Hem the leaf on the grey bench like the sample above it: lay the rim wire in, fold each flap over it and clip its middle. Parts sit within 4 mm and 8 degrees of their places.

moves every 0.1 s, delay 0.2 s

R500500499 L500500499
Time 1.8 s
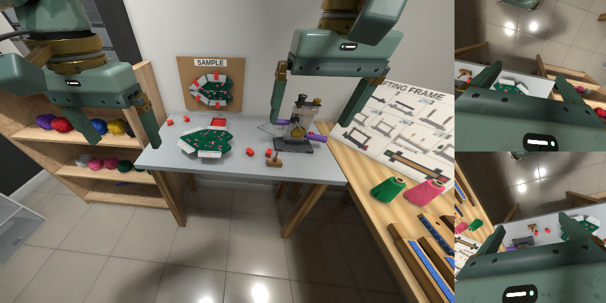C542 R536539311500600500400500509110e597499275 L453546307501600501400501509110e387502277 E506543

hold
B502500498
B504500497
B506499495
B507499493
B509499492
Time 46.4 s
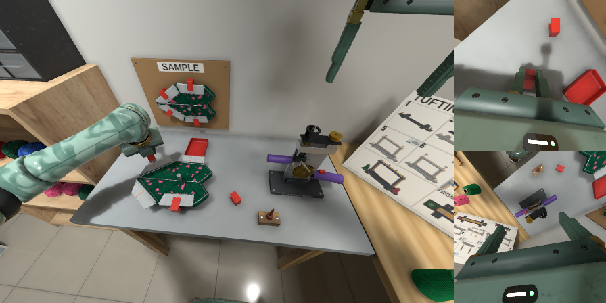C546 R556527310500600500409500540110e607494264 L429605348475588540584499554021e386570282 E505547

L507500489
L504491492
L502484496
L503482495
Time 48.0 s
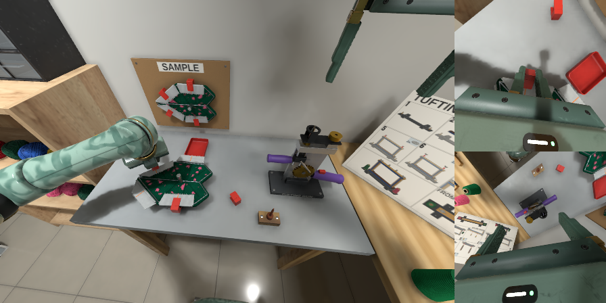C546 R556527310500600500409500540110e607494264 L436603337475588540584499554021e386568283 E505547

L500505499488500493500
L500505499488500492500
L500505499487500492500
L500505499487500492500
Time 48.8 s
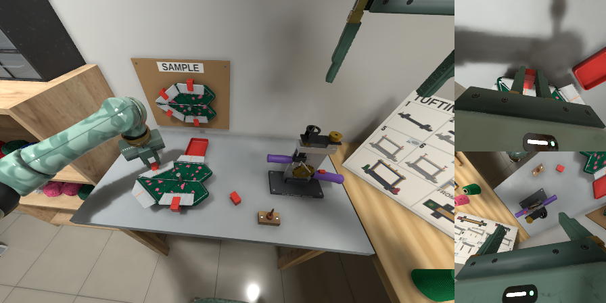C546 R556527310500600500409500540110e607494264 L436607337497600507585499553021e386567284 E505547

L502501496
L502501496
L502501496
hold
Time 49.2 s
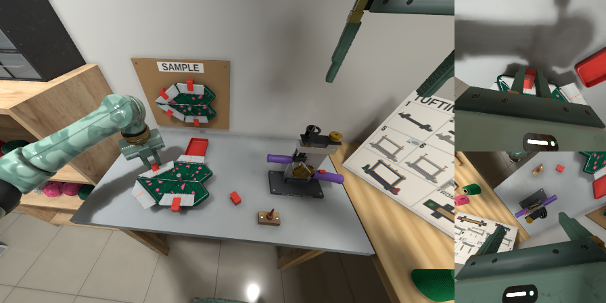C546 R556527310500600500409500540110e607494264 L437607336501600501585499553021e386566284 E505547

hold
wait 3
L500501499500500500517
hold
hold
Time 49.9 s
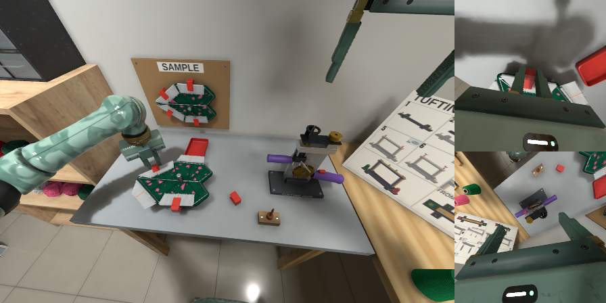C546 R556527310500600500409500540110e607494264 L437607335501600501585499553021e386566284 E505547

hold
L500499499
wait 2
L499494501
L498488502
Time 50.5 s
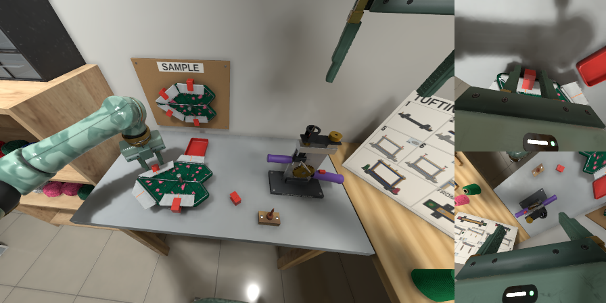C546 R556527310500600500409500540110e607494264 L438608335501600501585499553038e386566284 E505547

L498483502
L498480503
L497481510501498501500
L495485519503496503500e508495510
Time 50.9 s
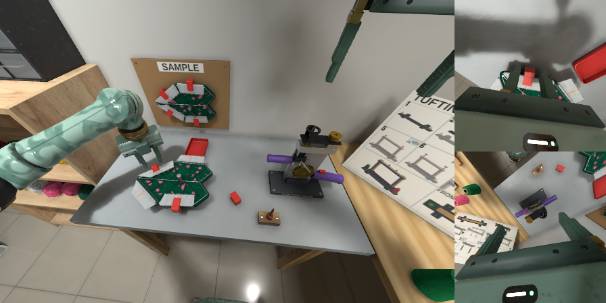C546 R556527310500600500409500540110e607494264 L437602336501600501585499553038e386564285 E505547

L492492534505494504500
L489499547507492505500
L488505555508491505500
L487510555508491506500
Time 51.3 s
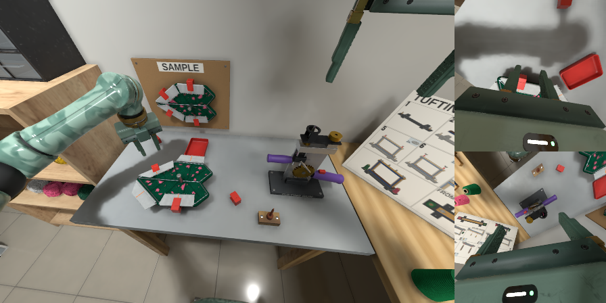C546 R556527310501600500409500540110e607494264 L434597347497600505581500559038e389561289 E505547

L487514551508492506500
L489517543507493506500
L493516529506495505500
L497512515504496503500
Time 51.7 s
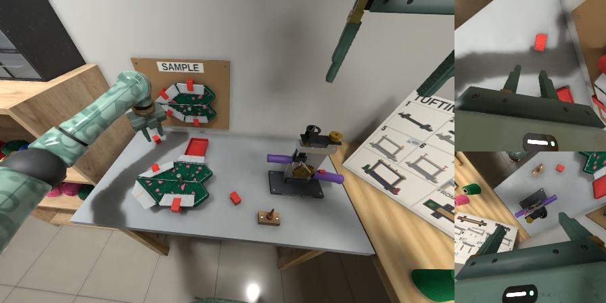C546 R556527310501600500409500540110e607494264 L429603369488598513573500569038e402564297 E505547

L498507506503498502500
hold
hold
hold
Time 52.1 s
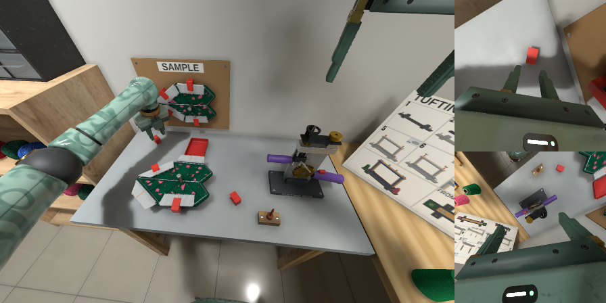C546 R556527310501600500409500540110e607494264 L427607375483597517569500572038e408565300 E505547

hold
L499506501
L497513502500499500500
L496518503500498499500
L496520503
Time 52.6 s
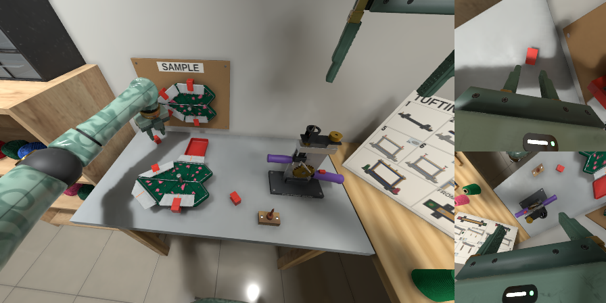C546 R556527310500600500409500540110e607494264 L427608375483597517569499572038e408566300 E505547

L496518502
L497513502
L499507501
hold
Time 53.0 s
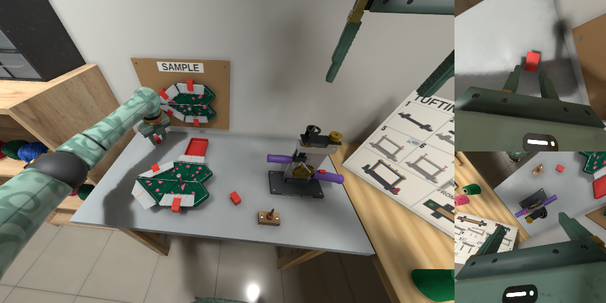C546 R556527310500600500409500540110e607494264 L426616377483597517568499573038e410569299 E505547

hold
L500499499500500500462
hold
hold
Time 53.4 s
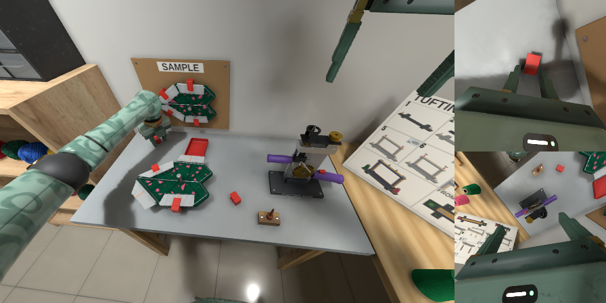C546 R556527310500600500409500540110e607494264 L425618377483597517568499573038e410569299 E505547

L499499500
hold
hold
hold
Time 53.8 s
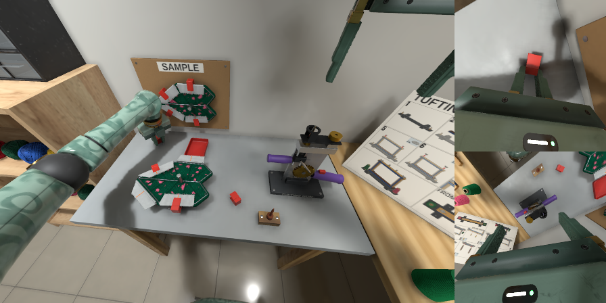C546 R556527310500600500409500540110e607494264 L425618377483597517568499573021e410569299 E505547

L502495498
L503489497
L503484497
L503481495500501500500
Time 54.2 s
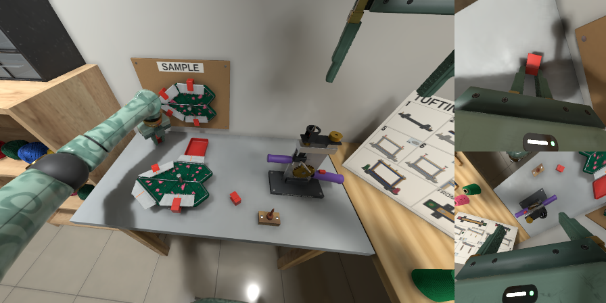C546 R556527310500600500409500540110e607494264 L426617377483597517568499573021e410569299 E505547

L503483486499507500500
L504485474498516499500
L504483463496523498500
L505479457495528497500
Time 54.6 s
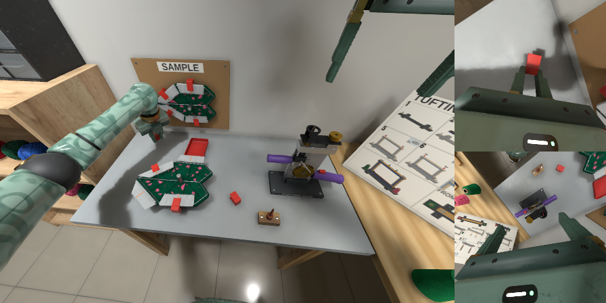C546 R556527310500600500409500540110e607494264 L427610372484597518573499568021e406568298 E505547

L506478454494530497500
L506477453494530498500
L506478452494531499500
L506479451493531499500
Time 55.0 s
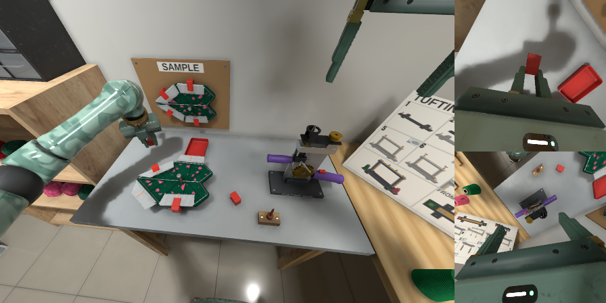C546 R556527310500600500409500540110e607494264 L429601355495598517594499534021e393567289 E505547

L505482450493531500500
L505484449494531500500
L505491448494531501500
L505498447494530501500e486496482
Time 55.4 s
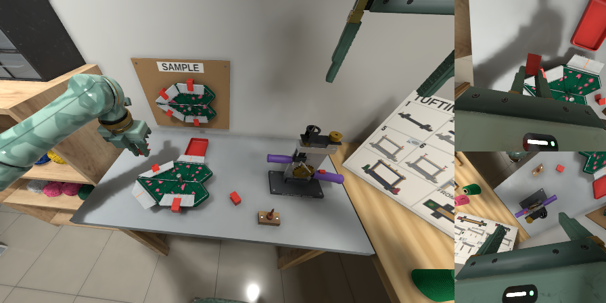C546 R556527310500600500409500540110e607494264 L431593334501599511599500489021e382561281 E505547

L504506451494529502500
L504512456494527502500
L503513468496520502500
L502510480498513501500
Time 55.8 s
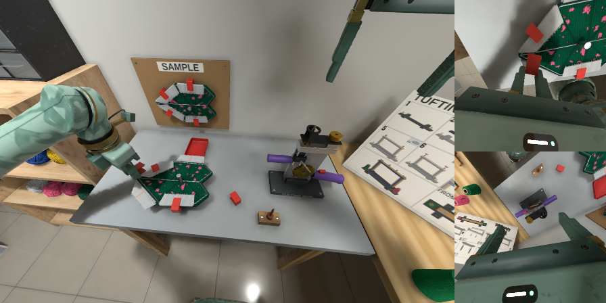C546 R556527310500600500409500540110e607494264 L433593314501600504586501448021e375559273 E505547

L501506491499507500500
L500502497499502500500
hold
hold
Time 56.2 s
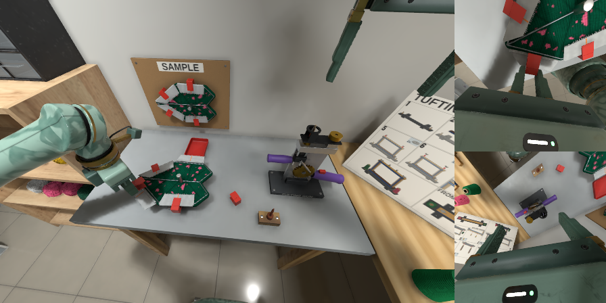C546 R556527310500600500409500540110e607494264 L434597306501600501576500435021e373560270 E505547

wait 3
L492502490500501500500
L484504481
L482507478499501501500
L484510481497501502500
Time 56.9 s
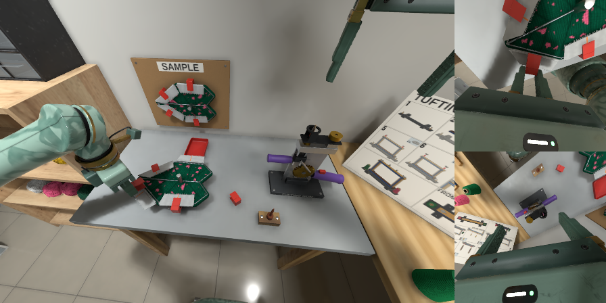C546 R556527310500600500409500540110e607494264 L432597305500600501576500435021e372560268 E505547

L488512485492500506500
L490513488488499510500
L495513494487500512500
L499513500489500511500
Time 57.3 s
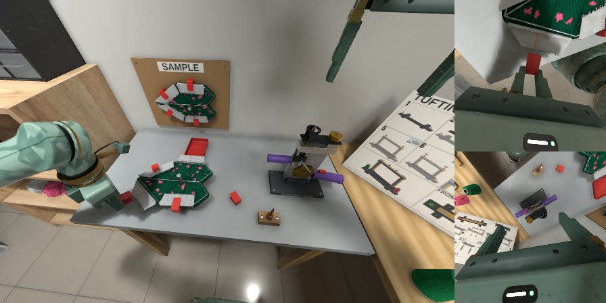C546 R556527310500600500409500540110e607494264 L426601297496600496575500434021e368557260 E505547

L503511504493500507500
L505508505e508502512
L507504508e506498510
L508499509e505496511
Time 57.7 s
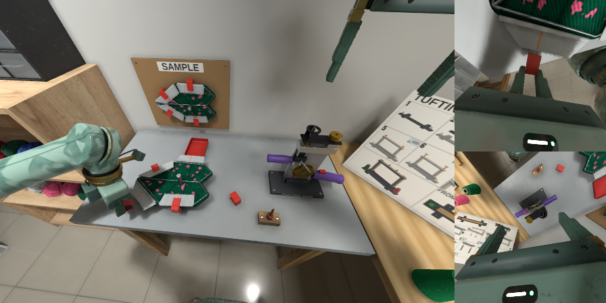C546 R556527310501600500409500540110e607494264 L425607296482596479575500434021e373561269 E505547

L506491506e503493509
L503484503e499487506
L503483504e500484507
L506486506e503486510
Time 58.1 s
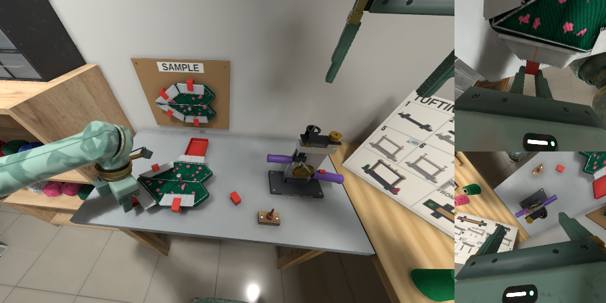C546 R556527310500600500409500540110e607494264 L428607299482596479575500434021e375559274 E505547

L508491509e506490512
L509496510e507495512
L508500509
L506504507
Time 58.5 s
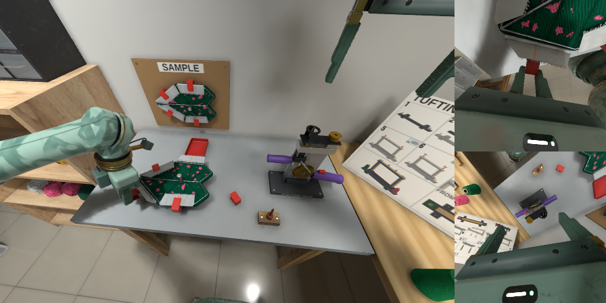C546 R556527310501600500409500540110e607494264 L430601302482596480575500434021e377554278 E505547

L503506504
L501507501501500499500
L500507500502500498500
L500507499503500497500
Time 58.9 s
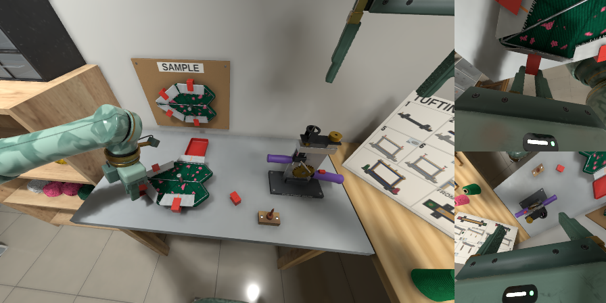C546 R556527310500600500409500540110e607494264 L433603305482596479575500434021e379554281 E505547

L500507500506500495500
L501506499509500492500
L501506499511500491500
L501506500511500490500
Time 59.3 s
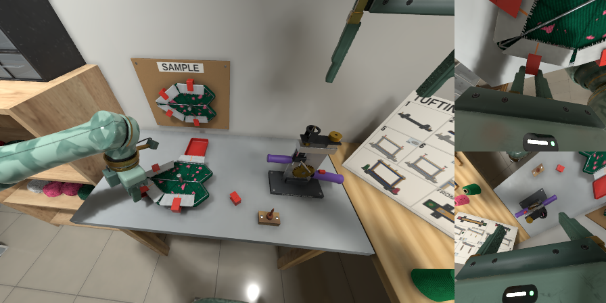C546 R556527310500600500409500540110e607494264 L433606306487598484575500434021e377557278 E505547

L501505500511500490500e486504472
L501505500511500491500
L501505500511500491500
L501504501510501491500
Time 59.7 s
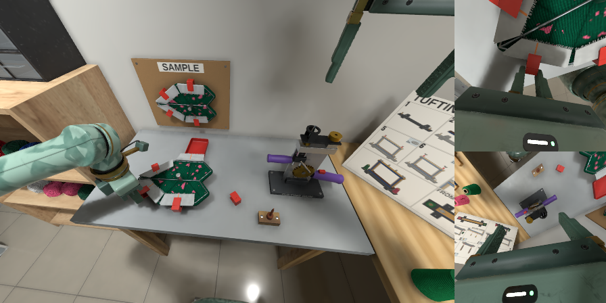C546 R556527310500600500409500540110e607494264 L433608306501600501575500434021e371560267 E505547

L502503501508501492500
L502502502506500495500
L503501502503500497500
L503501503501500499500
